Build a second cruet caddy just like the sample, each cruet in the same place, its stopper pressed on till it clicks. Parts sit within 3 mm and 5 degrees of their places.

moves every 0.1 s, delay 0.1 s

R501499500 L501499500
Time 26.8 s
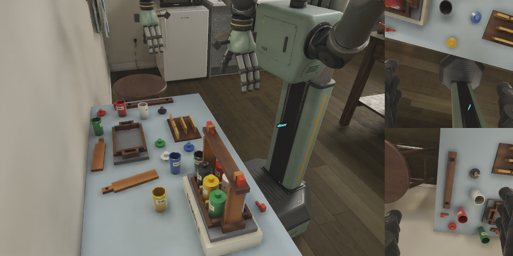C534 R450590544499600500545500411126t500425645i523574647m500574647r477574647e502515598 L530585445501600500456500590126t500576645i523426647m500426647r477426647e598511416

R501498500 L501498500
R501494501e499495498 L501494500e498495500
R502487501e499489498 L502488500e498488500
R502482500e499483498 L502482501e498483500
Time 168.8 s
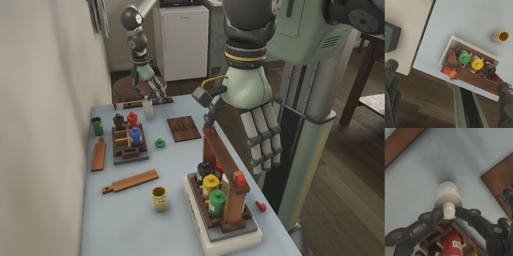C534 R451632503504600501595497468012t500485645i523576646m500514646r477576646e469525563 L516573350501600500442501582126t500576645i523426647m500426647r477426647e584479329

R553488463500494500500t500517493m500475488e478496475
R536488461500491499500t500519491m500472485r500501500
R515486456500490499500t500521490m500469483
R488487457500490500500t500522489m500467481
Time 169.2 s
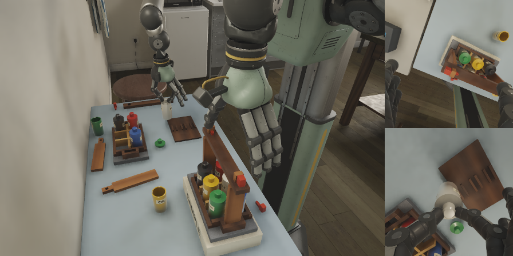C534 R469626487503600502597497478011t500485645i523577646m500514646r477577645e458523548 L516573349501600500442500581126t500576645i523426647m500426647r477426647e584479329

R464488461500489500500
R449489465500488500500e485489463
R445491469500489500500e487488465
R451494474499492501500
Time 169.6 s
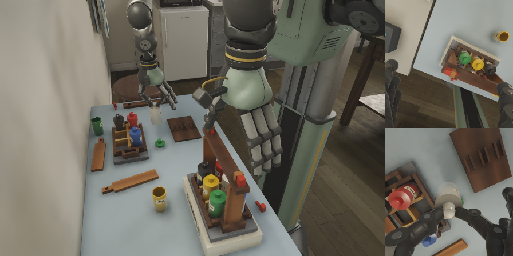C534 R453622470503600503600497494011t500485645i523578646m500514646r477578645e451519532 L516573349501600500442500582126t500576645i523426647m500426647r477426647e584479329

R463498480499494501500
R478505489
R492509496
R500508501
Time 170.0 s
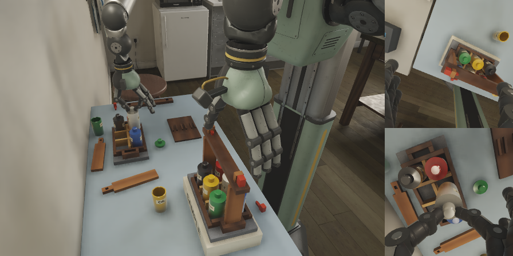C534 R439623462503600503600497501011t500485645i523577646m500514646r477578645e449520525 L516573349501600500442500582126t500576645i523426647m500426647r477426647e584479329

R502503501
hold
hold
R501499501
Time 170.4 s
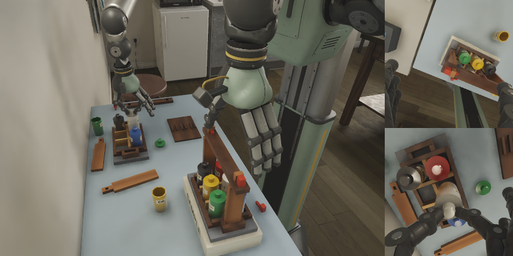C534 R439624462502600502600498501011t500485645i523578646m500514646r477578645e449520525 L516573349501600500442500582126t500576645i523426647m500426647r477426647e584479329

R501501501
R501503500
R501504500501500500500
R501505500
R501505500
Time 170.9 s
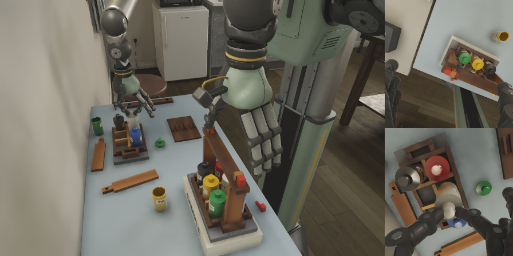C534 R439626462502600503600498501011t500485645i523578646m500514646r477578645e449521524 L516573349501600500442500582126t500576645i523426647m500426647r477426647e584479329

R501504501
R501504501
R501505501
R501505500
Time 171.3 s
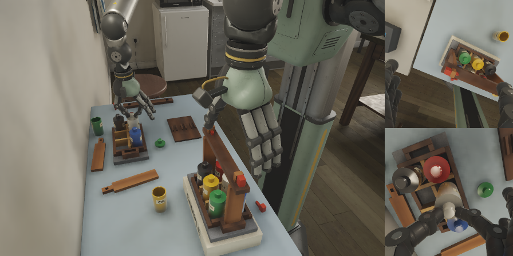C534 R439629463502600503600498501011t500485645i523578646m500514646r477578645e449523524 L516573349501600500442500582126t500576645i523426647m500426647r477426647e584479329

R501505500
R501504500
R501504501
R501504501
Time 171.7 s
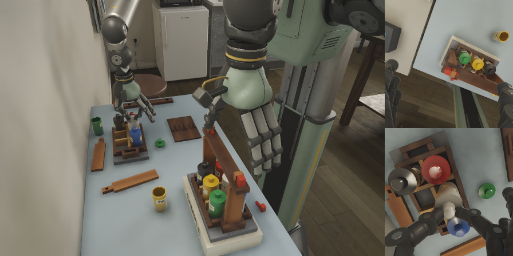C534 R439631462502600503600498501011t500485645i523578646m500514646r477578645e449524523 L516573349501600500442500582126t500576645i523426647m500426647r477426647e584479329

R501505501
R501505500
R501505500
R501504500
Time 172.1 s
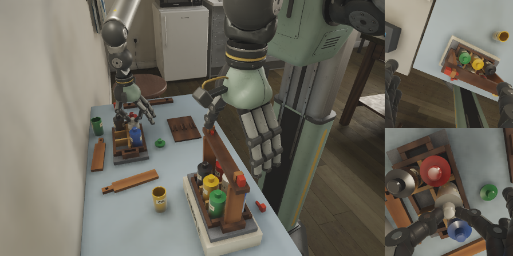C534 R439634462502600503600498501011t500485645i523578646m500514646r477578645e448525523 L516573349501600500442500582126t500576645i523426647m500426647r477426647e584479329

R501504501
hold
R501499501
hold
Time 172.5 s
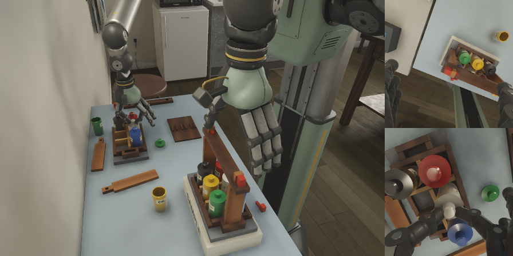C534 R439635462502600503600498501011t500486644i523577646m500514646r477578645e448526522 L516573349501600500442500582126t500576645i523426647m500426647r477426647e584479329

R501499500
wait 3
Rt500519491m500470483
Rt500509497m500485494
Rt500499500m500500501
Rm500501500
hold
Rt500500499m500500499
Rt500499499m500501499
Rt500496500m500503500
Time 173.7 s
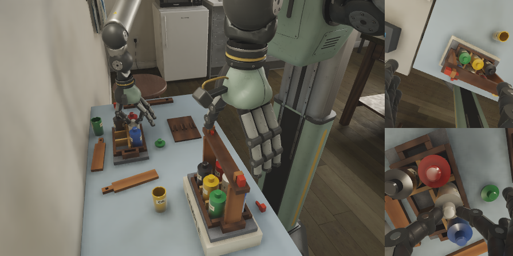C534 R439635462502600503600498501017t500482644i523577646m500517646r477578645e448526522 L516573349501600500442500582126t500576645i523426647m500426647r477426647e584479329

Rt500496500m500503500
Rt500497500i500505498m500502500r500505498
Ri500514492r500514492
Rt500499500i500514492r500517489
Ri500513492r500516489
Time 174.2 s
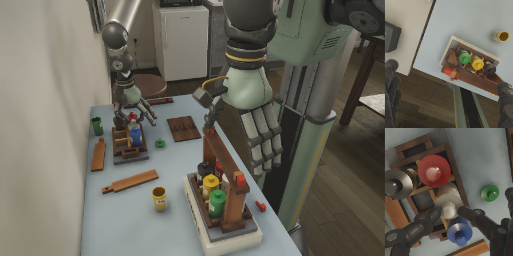C534 R439635462502600503600498501022t500479644i523586642m500519646r477586641e448526522 L516573349501600500442500582126t500576645i523426647m500426647r477426647e584479329

Ri500512491r500512491
Ri500509492
Rt500498500i500504496m500502500r500505496
R501493501t500496500i500506495m500504500
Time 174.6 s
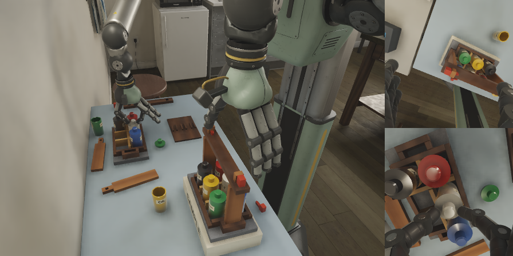C534 R439635462502600503600498501022t500479645i523597634m500519646r477600631e448526522 L516573349501600500442500582126t500576645i523426647m500426647r477426647e584479329

R501486501
R509477498500497500500
R522469496500492500500
R538470493500487500500
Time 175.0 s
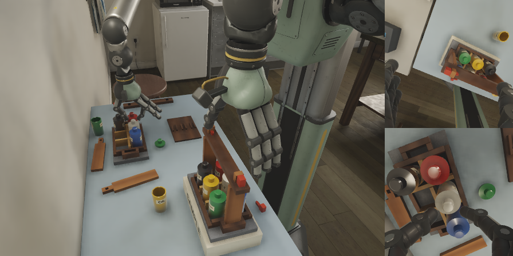C534 R442628462502600503600498504029t500476645i523602630m500523646r477602629e449522524 L516573349501600500442500582126t500576645i523426647m500426647r477426647e584479329

R552479491500482499500
R561487488500478499500e496492482
R561493488500476499500
R562496488500475499500e496494461
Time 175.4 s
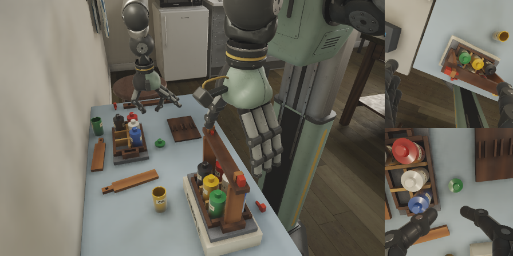C534 R464620458501600503595498532030t500475645i523603629m500523646r477602629e448518518 L516573350501600500442500582126t500576645i523426647m500426647r477426647e584479329

R563498488500474498500e497490452
R562500489500474498500e499494447
R562502489500474498500
R563506489500475498500
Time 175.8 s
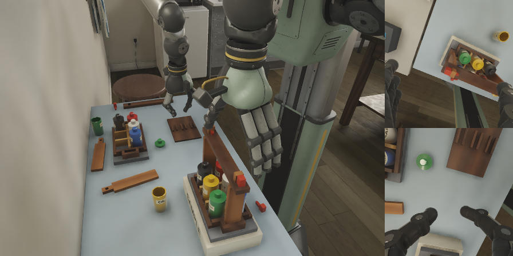C534 R495620452501600504571496570030t500475645i523603629m500523646r477602629e448516494 L516573349501600500442500582126t500576645i523426647m500426647r477426647e584479329

R561510489500476499500
R558519489500476499500
R552528490500478498500
R538533494500483498500
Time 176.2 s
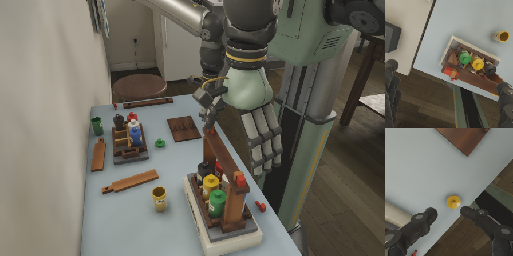C534 R519628447501600506543494590030t500475645i523603629m500523646r477602629e456528466 L516573349501600500442500582126t500576645i523426647m500426647r477426647e584479329

R521533498500489499500
R507527501499494500500
R501519502e502512500
R500510501
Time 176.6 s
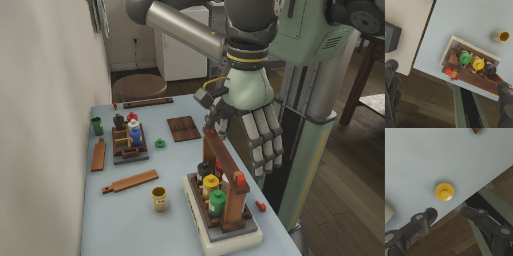C534 R525639446501600506532494595030t500475645i523603629m500523646r477602629e461538460 L516573349501600500442500582126t500576645i523426647m500426647r477426647e584479329

hold
hold
hold
hold
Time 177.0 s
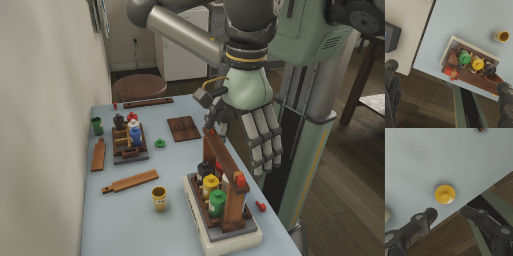C534 R525641446501600506532494595030t500475645i523603629m500523646r477602629e461538460 L516573349500600500442500582126t500576645i523426647m500426647r477426647e584479329

R500500502
hold
R500500503
hold
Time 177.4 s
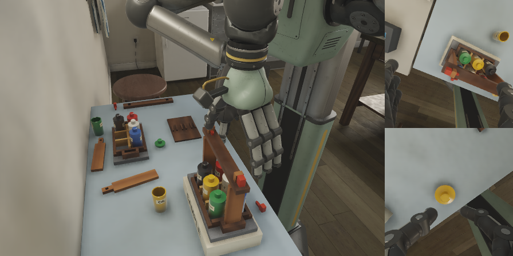C534 R524641446501600505532494594030t500475645i523603629m500523646r477602629e461539460 L516573349501600500442500582126t500576645i523426647m500426647r477426647e584479329

hold
R500502501
R501512500
R502522499
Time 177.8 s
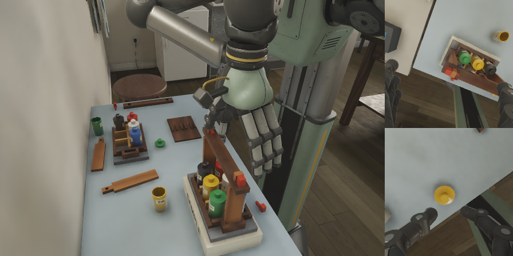C534 R524643446501600506532494595030t500475645i523603629m500523646r477602629e461540460 L516573349501600500442500582126t500576645i523426647m500426647r477426647e584479329

R501526499
R500524499t500501500m500499500
R501518500t500504500m500496500
R501512501t500508500m500492500
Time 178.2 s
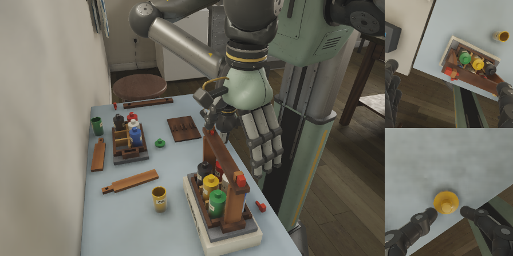C534 R525653445501600506532494594028t500476645i523603629m500522646r477602629e462548461 L516573349501600500442500582126t500576645i523426647m500426647r477426647e584479329

R501505502500500499500t500511500m500490500
R500501501t500502499m500496499
Rt500510497i500498502m500486495r500496503
Rt500516492i500495504m500474487r500494505
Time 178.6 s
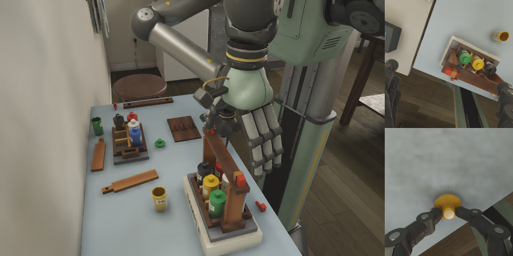C534 R525655445502600506532494594016t500482644i523603629m500516646r477602629e462549462 L516573349501600500442500582126t500576645i523426647m500426647r477426647e584479329

Rt500522490i500492507m500469483r500494505
Rr500494505
Ri500494505r500494505
Ri500494505r500493505
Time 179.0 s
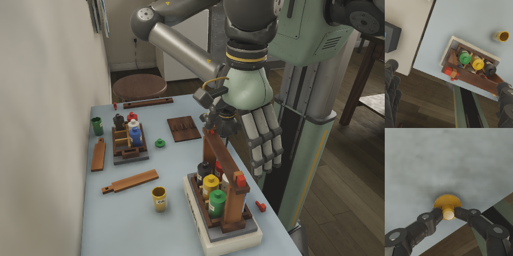C534 R525655445502600506532494594011t500484644i523595636m500513645r477594636e462549462 L516573349501600500442500582126t500576645i523426647m500426647r477426647e584479329

R501499501r500493504
Ri500496502r500494504
Ri500497502r500493504
Ri500496502r500493504
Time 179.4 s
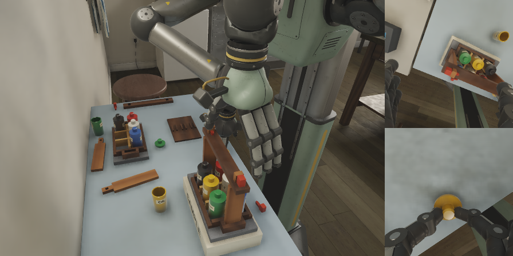C534 R525655445502600506532494594011t500484644i523589640m500513645r477586641e462549462 L516573349501600500442500582126t500576645i523426647m500426647r477426647e584479329

Ri500495503r500496502
Ri500496502r500497501
R500496501i500496502r500497501
R500490501
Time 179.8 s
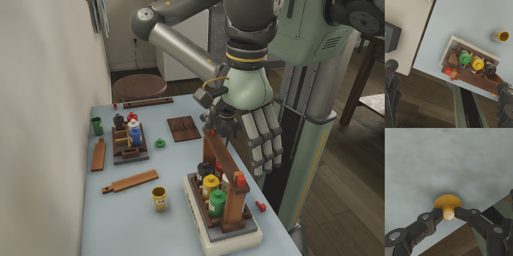C534 R525654445502600506532494594011t500484644i523584643m500513645r477581644e462548462 L516573349501600500442500582126t500576645i523426647m500426647r477426647e584479329

R494485499i500497502r500497501
R482483495
R468482490
R454482486i500500499
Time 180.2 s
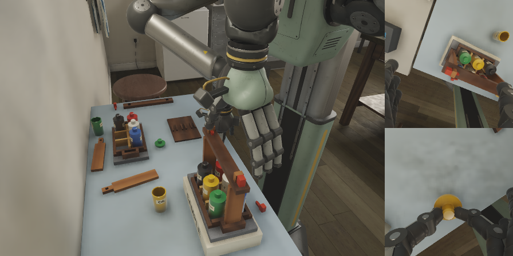C534 R515646442502600506532494594011t500484644i523581644m500513645r477578645e458541466 L516573349500600500442500582126t500576645i523426647m500426647r477426647e584479329

R446483483e482468527
R445483481e487471523
R446483476i500497501e492474515
R450482471
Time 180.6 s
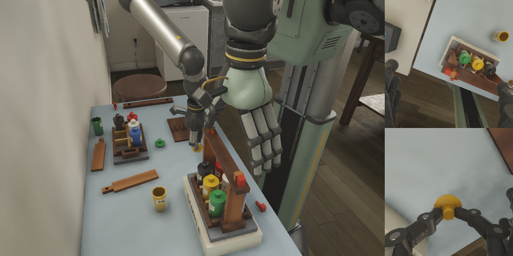C534 R494640434502600506532494594011t500484644i523581644m500513645r477578645e452529475 L516573349501600500442500582126t500576645i523426647m500426647r477426647e584479329

R457482462
R465482456
R473482449
R482483446500500501500
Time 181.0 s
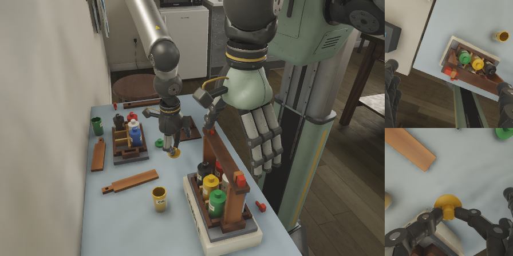C534 R478633414503600506532493594011t500484644i523578645m500513645r477578645e454522469 L516573349501600500442500582126t500576645i523426647m500426647r477426647e584479329

R488484444
R490485443
R492489450
R494493460
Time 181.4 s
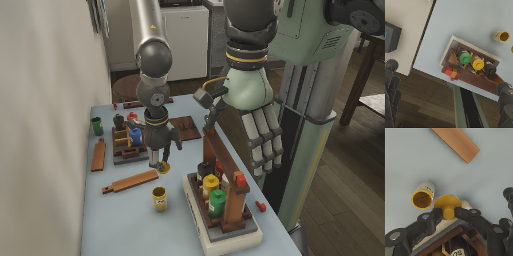C534 R473626388502600507532493594011t500484644i523578645m500513645r477578645e465521451 L516573349501600500442500582126t500576645i523426647m500426647r477426647e584479329

R496500476
R498507490
R499509500
hold
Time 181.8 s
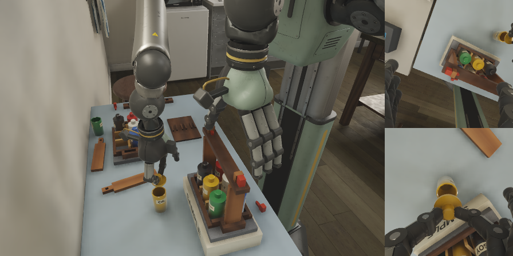C534 R472629383502600506532493594011t500484644i523578645m500513645r477578645e470524445 L516573349501600500442500582126t500576645i523426647m500426647r477426647e584479329

hold
hold
hold
R501501502499500500500
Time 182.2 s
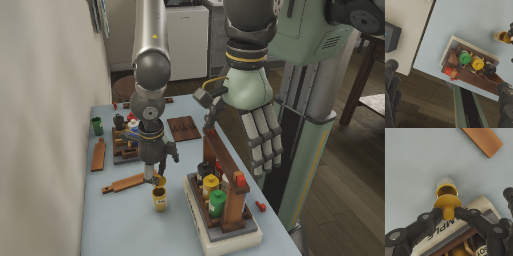C534 R472629383502600506532494594011t500484644i523578645m500513645r477578645e470524445 L516573349501600500442500582126t500576645i523426647m500426647r477426647e584479329

R500503502
R499504503
R499504503499500500500
R499504502
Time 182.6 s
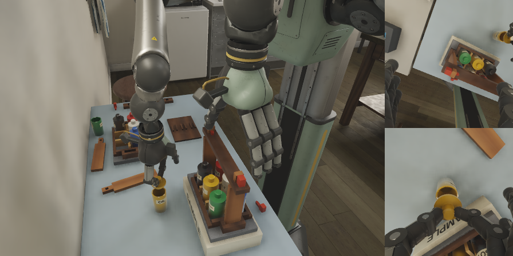C534 R471631384502600505532495594011t500484644i523578645m500513645r477578645e469525446 L516573349501600500442500582126t500576645i523426647m500426647r477426647e584479329

R500504502
R500505502
R501505502
R501505501
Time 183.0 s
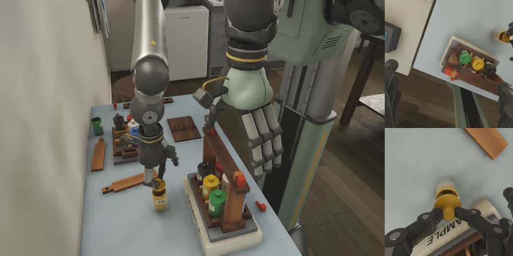C534 R471633384502600505532495594011t500484644i523578645m500513645r477578645e470527446 L516573349501600500442500582126t500576645i523426647m500426647r477426647e584479329

R501505501
R500505502
R500504502
R500504502
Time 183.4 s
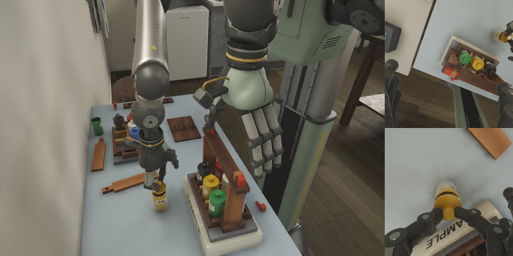C534 R471636384502600505532495594011t500484644i523578645m500513645r477578645e470528446 L516573349501600500442500582126t500576645i523426647m500426647r477426647e584479329

R501505501
R501505501
R501505501
R500504502
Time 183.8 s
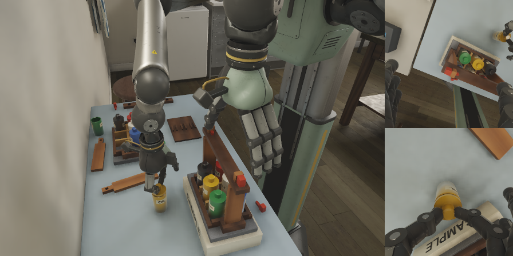C534 R471639384502600505532495594011t500484644i523578645m500513645r477578645e471530445 L516573349501600500442500582126t500576645i523426647m500426647r477426647e584479329

R500504502
R500503502
R501503502
hold
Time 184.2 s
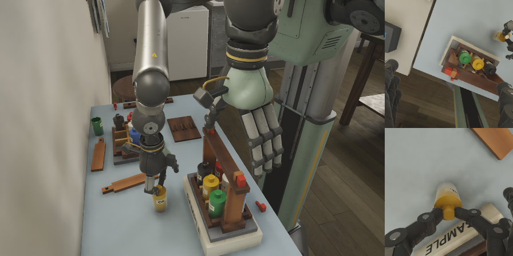C534 R471640384502600505532495594011t500485644i523578645m500513645r477578645e471531445 L516573349500600500442500582126t500576645i523426647m500426647r477426647e584479329

hold
R501493502
R499484503
R487475509
R475471517
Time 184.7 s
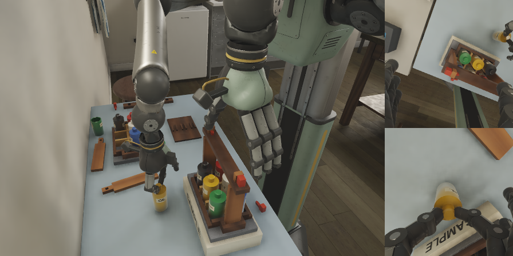C534 R469634385502600505532495595011t500485644i523578645m500513645r477578645e468527447 L516573349501600500442500582126t500576645i523426647m500426647r477426647e584479329

R460474525500502500500e482479522 Le498500501
R450481531500506500500e482484525
R446487535500518500500
R448489537499530501500
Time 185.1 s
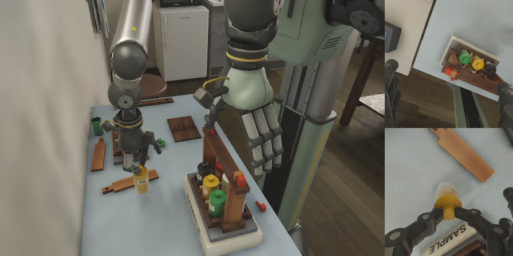C534 R449625397502600504545495589011t500485644i523578645m500513645r477578645e459520459 L516573349500600500442500582126t500576645i523426647m500426647r477426647e584479329

R453490543499539501500
R459490550500543501500
R469490556500545500500
R478490559499546500500
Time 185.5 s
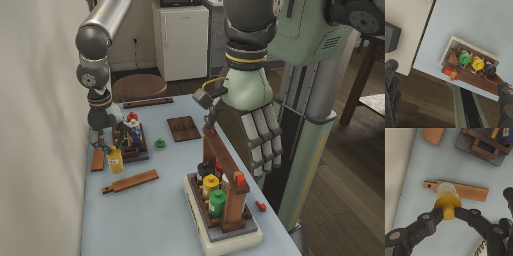C534 R432622414503600502584497554011t500485644i523578645m500513645r477578645e450520481 L516573349501600500442500582126t500576645i523426647m500426647r477426647e584479329

R487490564500546500500
R494491565500545500500e495494563
R498493565500542499500e500490561
R500496561500538498500e504497558
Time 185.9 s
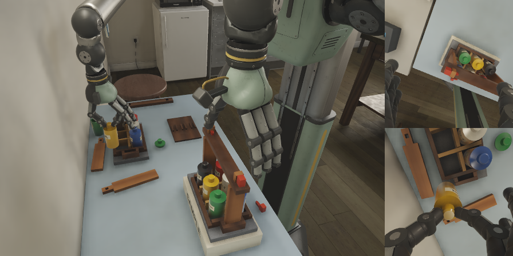C534 R426618445503600498598497482011t500485644i523578645m500513645r477578645e447518510 L516573350501600500442500582126t500576645i523426647m500426647r477426647e584479329

R501505549500529498500e506506543
R501511532500518499500
R501514516501509500500
R501512505
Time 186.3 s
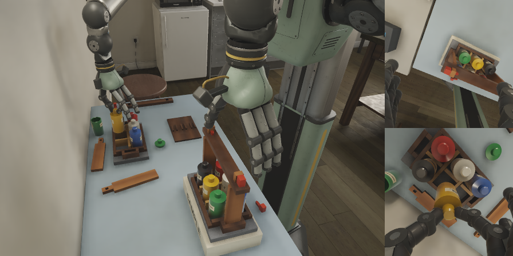C534 R426621460504600497588495453011t500485644i523578645m500513645r477578645e449521525 L516573350501600500442500581126t500576645i523426647m500426647r477426647e584479329

R501507500
hold
hold
hold
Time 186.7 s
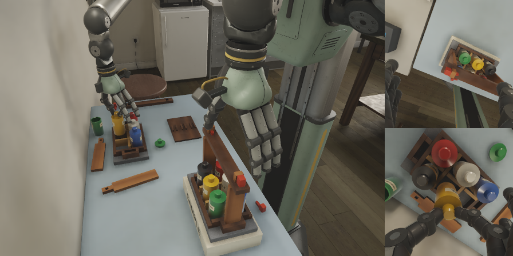C534 R426624460504600497588495452011t500485644i523578645m500513645r477578645e449522524 L516573349501600500442500582126t500576645i523426647m500426647r477426647e584479329

R501499501
hold
hold
R501499499
hold
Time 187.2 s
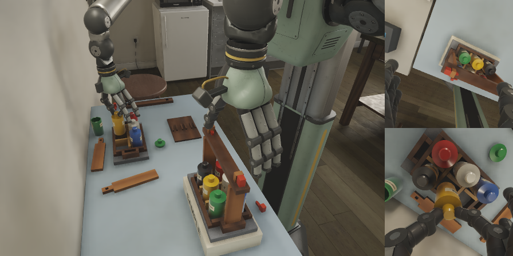C534 R426624460504600497588495452011t500485644i523578645m500513645r477578645e449522524 L516573349501600500442500582126t500576645i523426647m500426647r477426647e584479329

R502499500
hold
hold
hold
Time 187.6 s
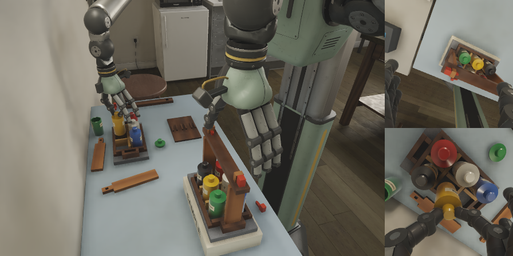C534 R426624460504600497588495452011t500485644i523578645m500513645r477578645e449522524 L516573349501600500442500582126t500576645i523426647m500426647r477426647e584479329

R501500501499500500500
R500502500499500499500
R500504500
R501505500
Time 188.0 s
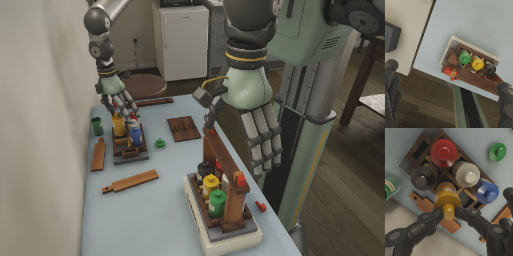C534 R426626460505600497588494452011t500485644i523578645m500513645r477578645e449523524 L516573349501600500442500582126t500576645i523426647m500426647r477426647e584479329

R501505501
R501504501
R501504501
R501504501
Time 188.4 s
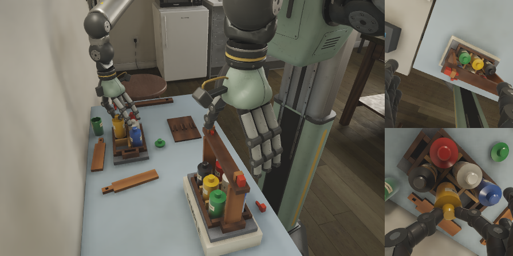C534 R426628460505600497588494452011t500485644i523578645m500513645r477578645e449524523 L516573349501600500442500582126t500576645i523426647m500426647r477426647e584479329

R501505500
R501505500
R501504500
R501504500
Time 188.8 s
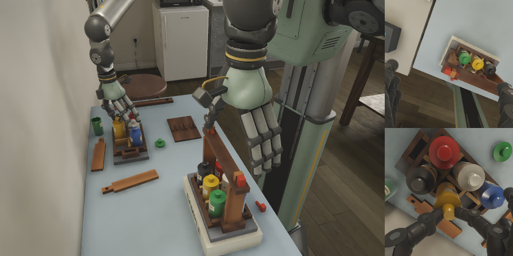C534 R426631460505600497588494452011t500485644i523578645m500513645r477578645e449526523 L516573349501600500442500582126t500576645i523426647m500426647r477426647e584479329

R502505501
R502505501
R501504501
R500504500
